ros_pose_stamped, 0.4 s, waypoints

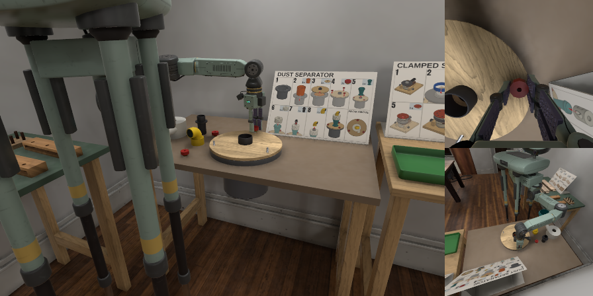R 497 -453 58, 0 -1 -100, 75 -66 1, 31. Base. Camera -599 -297 437, 92 -1 -40, -3 -100 -5
pose: {position: {x: 0.4968, y: -0.4527, z: 0.0580}, orientation: {x: 0.910, y: 0.414, z: -0.001, w: 0.005}}
gripper: {position: 0.0310}
base: {forward: 0.0000, left: 0.0000, turn_left: 0.000}

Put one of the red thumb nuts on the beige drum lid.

pose: {position: {x: 0.4933, y: -0.4494, z: 0.0540}, orientation: {x: 0.994, y: 0.110, z: -0.002, w: 0.003}}
gripper: {position: 0.0252}
base: {forward: 0.0002, left: -0.0001, turn_left: 0.000}
